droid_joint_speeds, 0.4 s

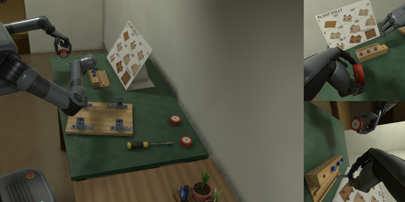R joints 44 23 -61 93 34 -30 -32, 605 148 931, 67 23 -71, -12 97 20, 2, tips 15 33 123, 25 59 125, 6 44 66, -13 41 58. L joints -11 60 10 116 78 -61 9, 493 372 942, -6 -36 -93, -98 18 0, 34, tips 17 -12 124, 26 -79 125, 6 -45 63, -14 -43 56. Torso joints 685. Base. Camera -148 -1535 2022, 47 67 -58, 85 -52 9

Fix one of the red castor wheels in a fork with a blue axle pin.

[0.02, 0.01, 0.01, 0.04, 0.01, -0.04, 0.02, 1.00, 0.000, 0.000, 0.000, 0.000, 0.000, 0.000, 0.000, 0.003, -0.004, 0.000, 0.000, 0.000, 0.00, 0.00, 0.00, 0.00, 0.00, 0.00, 0.00, 0.81, 0.000, 0.000, 0.000, 0.000, 0.000, 0.000, 0.000, 0.000, 0.000, 0.000, 0.000, 0.000, 0.000, 0.000, 0.000, 0.000]
